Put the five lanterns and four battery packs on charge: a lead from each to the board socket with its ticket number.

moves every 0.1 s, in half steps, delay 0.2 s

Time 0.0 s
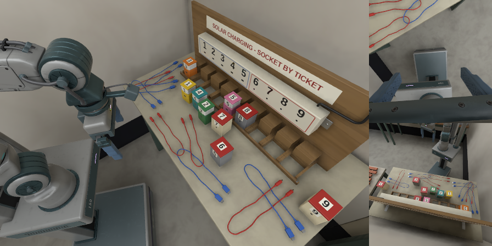C554 R447607316501600501518500402110e360542301

hold
B504500501
B514500503
B527500506
B540500508
B550501511
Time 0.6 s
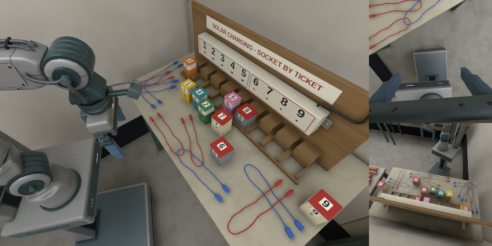C554 R450607317501600501519501402110e362542302

B558501513
B562501513
B563501511
B561501511
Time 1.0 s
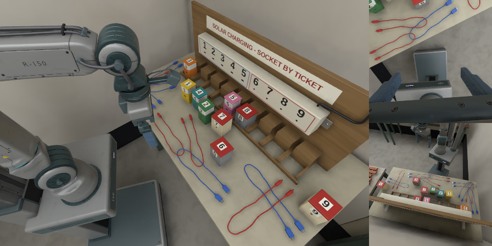C554 R471607326501600501522500403110e382542306

B556501511
B547500509
B536500507
B524500504
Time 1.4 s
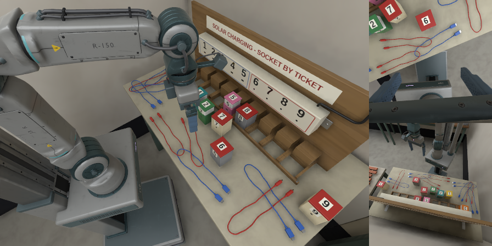C554 R495607335500600501526500403110e407542313

B511500503
hold
hold
hold
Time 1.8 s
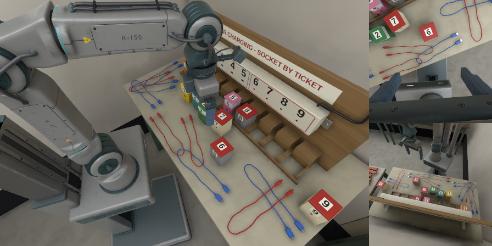C554 R504607339500600501527500404110e418542316

hold
hold
hold
R504514509501498498469
R511530521500494496500
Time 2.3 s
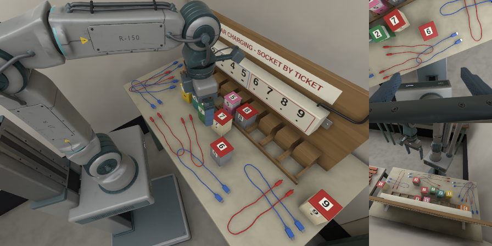C554 R503607338501600501527500404110e418542316

R518556540502488494500
R526578557504484490500
R531596567505482489500
R532600570506480487500
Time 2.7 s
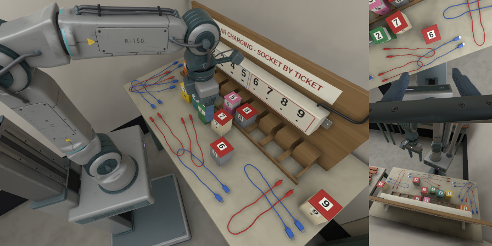C554 R505613343503600501531500405079e420542318

R532602572506478487500
R532602572507478488500
R534602573507480488500
R532600572507480488500
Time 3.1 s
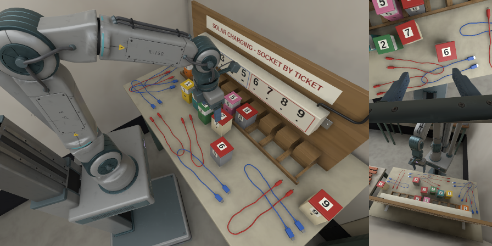C554 R512634357511599506544500410079e429543327

R532598570507480488500
R529590563509482489500
R522566547507486493500
R515540528503492495500
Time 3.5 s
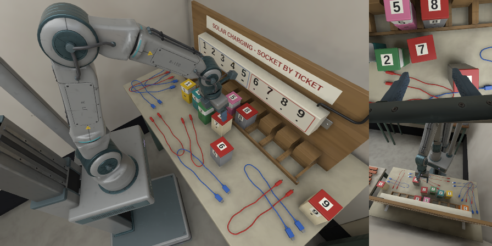C554 R519656373518598512557500418079e442547339

R508518514502496497500
hold
hold
hold
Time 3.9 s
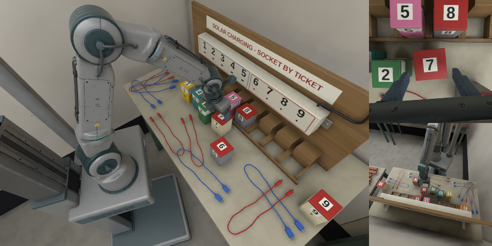C554 R523666380520597516563500422079e449551345

R503512502
R507528504
R509544508500498500500
R511550509
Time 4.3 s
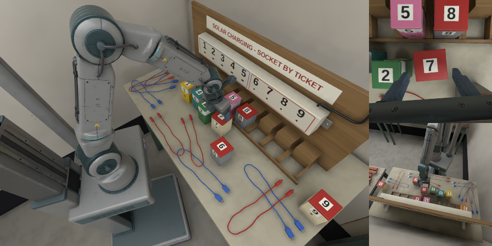C554 R523667380521596517563500422079e450552345

R509544508
R508534505
R505520503
R502510501
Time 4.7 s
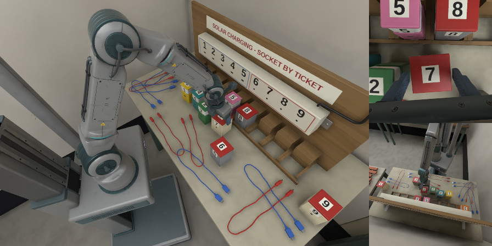C554 R525676382521596517564500423079e457556349

hold
R500502500
R500500500500500500480
hold
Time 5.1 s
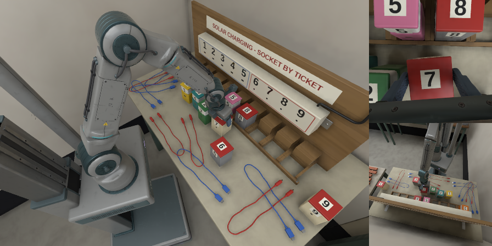C554 R526679382521596517564500423079e459557350

hold
hold
R500496500
R500482500
R502460497
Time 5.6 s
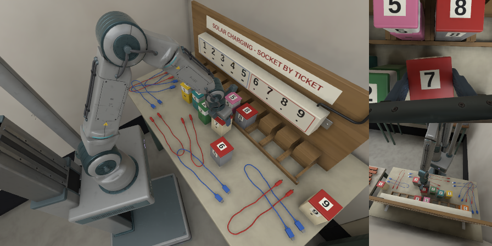C554 R526680382521596517564500423071e459557350

R513432482
R525414464501502498500
R552434443501506498500e493488474
R574466431501506498500
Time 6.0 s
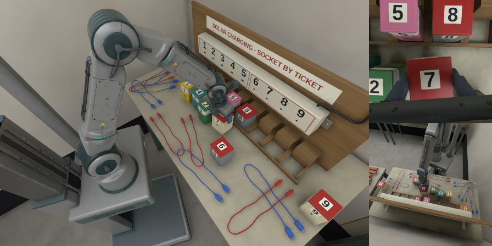C554 R527671380520597516564500423071e456555348

R588494428501506498500
R591500430501506498500
R589500431501506498500
R590500432499506497500
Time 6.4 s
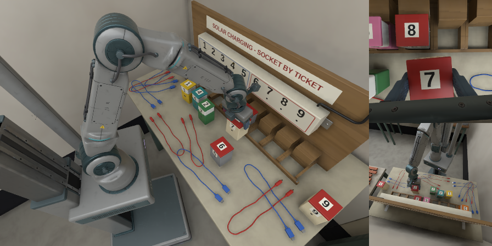C554 R543666366521596516560500420071e460555343

R590502432499508497500
R590502436500506500500
R586500457500504500500
R580500482501504498500
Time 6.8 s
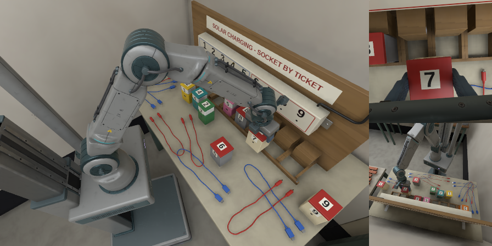C554 R560668353522596515557500418071e473563339

R561498508
R540494518
R519490514
R504490505
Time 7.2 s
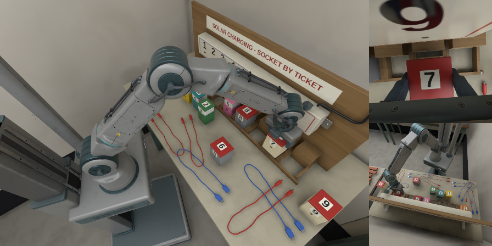C554 R578670348522597515555500416071e485573337

hold
hold
hold
R497492501
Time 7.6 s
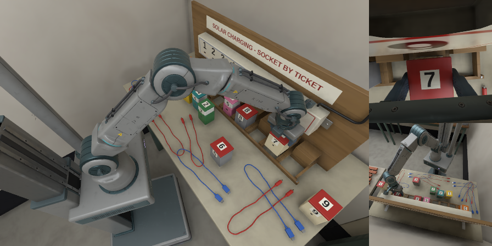C554 R579670349522596515555500416071e487575338

hold
R497490501
R496490500
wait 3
R500502500
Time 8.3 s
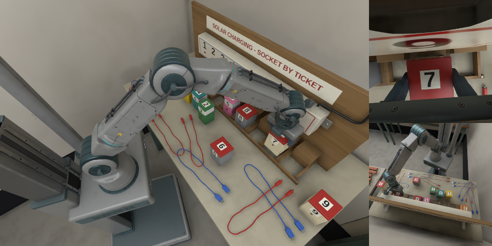C554 R579669350522596515555500416071e486575338

R502516501
R502530501
R500536500
R497528498
R497516498
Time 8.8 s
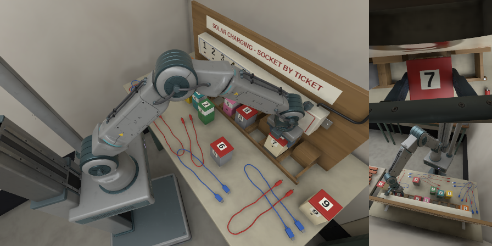C554 R580674350522596515555500416071e488577338

R497502501
hold
hold
hold
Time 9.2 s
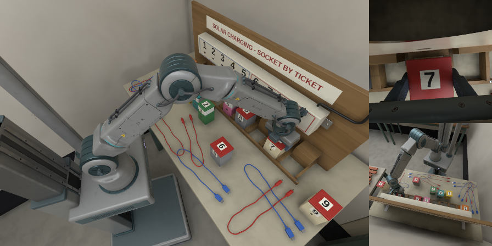C554 R579680350522596514555500416071e490579338

R500500500500500500512
hold
hold
hold
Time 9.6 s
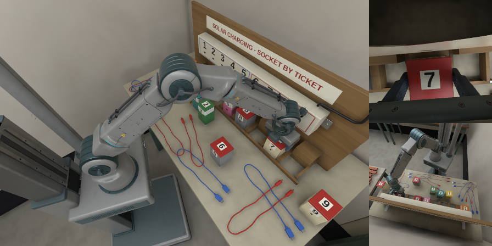C554 R580679350523596514555500416083e490579339

R497498498
R493484496
R491466492e483480501
R491444473e477472492
R496432450500500500504
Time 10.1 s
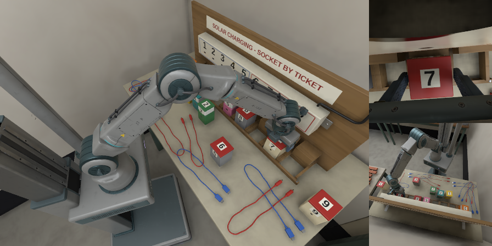C554 R579678349522596514555500416083e489578338

R514444414
R529468391
R536492376
R537500374
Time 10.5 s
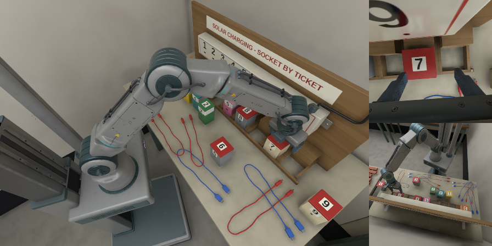C554 R579666339523596514555499416087e485573334

R537502374
R537504374
R535504378
R533502388
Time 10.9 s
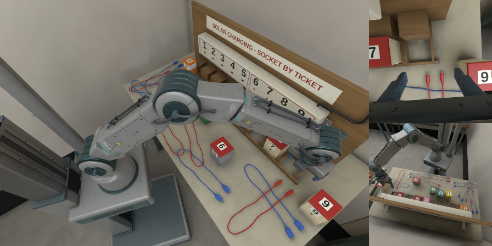C554 R585665316522596514555500416087e492579320

R525502416
R514502447
R507500478
hold
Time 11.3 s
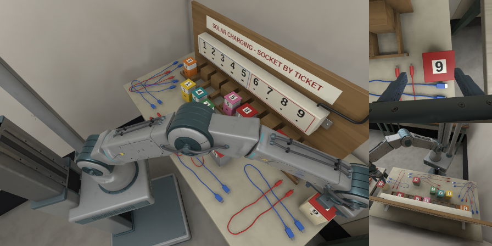C554 R593666289522596514555500416087e498589306

hold
R500498500
hold
hold
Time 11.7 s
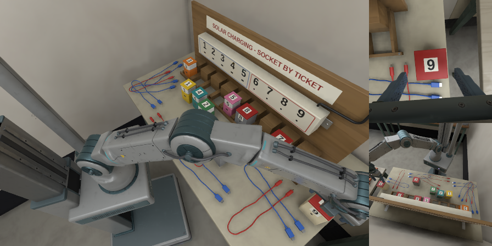C554 R594666286523596514555500416087e498591305

R501500498
R503500499
hold
hold
hold
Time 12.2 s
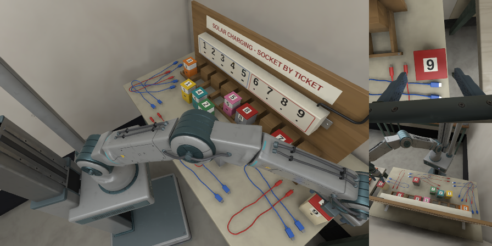C554 R594666286523596514555499416087e498592305

R503514502
R507530504
R512546507
R512552507
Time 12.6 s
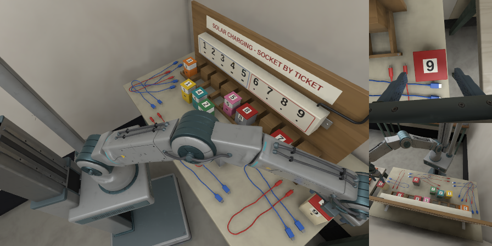C554 R594667286523596514555499416087e499592305

R512548507
R508538505
R504522505
R501510503500498500472
